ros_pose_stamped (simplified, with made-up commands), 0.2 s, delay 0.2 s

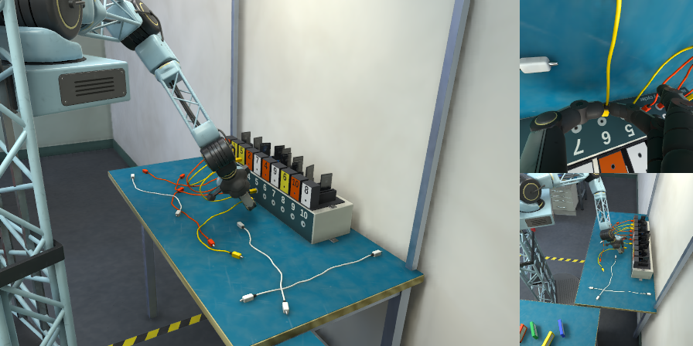R 690 -12 850, 60 10 -79, 25 92 31, 6, tips 0 -16 158, 30 94 177, 0 13 161, -30 94 177. Camera -370 -868 1493, 74 56 -37, 61 -79 4
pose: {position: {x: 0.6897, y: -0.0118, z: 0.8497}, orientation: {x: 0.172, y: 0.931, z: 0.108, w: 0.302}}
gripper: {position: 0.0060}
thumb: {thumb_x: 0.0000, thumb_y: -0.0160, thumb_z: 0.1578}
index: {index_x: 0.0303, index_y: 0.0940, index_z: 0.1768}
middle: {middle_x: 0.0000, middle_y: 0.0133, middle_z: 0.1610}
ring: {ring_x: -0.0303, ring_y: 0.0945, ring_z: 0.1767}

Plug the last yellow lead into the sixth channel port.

pose: {position: {x: 0.7074, y: -0.0206, z: 0.8507}, orientation: {x: 0.169, y: 0.935, z: 0.110, w: 0.293}}
gripper: {position: 0.0000}
thumb: {thumb_x: 0.0000, thumb_y: -0.0110, thumb_z: 0.1548}
index: {index_x: 0.0303, index_y: 0.0937, index_z: 0.1770}
middle: {middle_x: 0.0000, middle_y: 0.0053, middle_z: 0.1561}
ring: {ring_x: -0.0303, ring_y: 0.0943, ring_z: 0.1770}
